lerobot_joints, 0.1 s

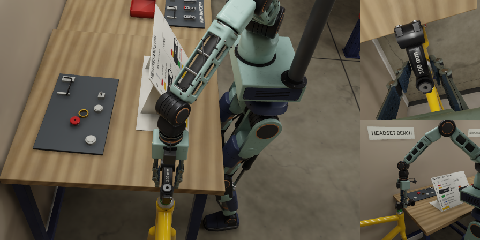R joints -63 43 -14 91 19 44 134, 351 471 143, 0 11 -99, -100 6 1, 44. Torso joints 436. Base. Camera 427 1128 1167, -9 -65 -75, -100 5 8
{"j1.pos": -63.4, "j2.pos": 42.9, "j3.pos": -13.6, "j4.pos": 90.9, "j5.pos": 19.1, "j6.pos": 43.6, "j7.pos": 133.6, "grip.pos": 32, "t1.pos": 436.2, "forward.pos": 0.0, "left.pos": 0.0, "turn_left.pos": 0.0}

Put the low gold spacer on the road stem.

{"j1.pos": -63.7, "j2.pos": 41.6, "j3.pos": -14.0, "j4.pos": 90.9, "j5.pos": 18.8, "j6.pos": 44.8, "j7.pos": 133.9, "grip.pos": 32, "t1.pos": 436.3, "forward.pos": 0.0, "left.pos": 0.0, "turn_left.pos": 0.0}
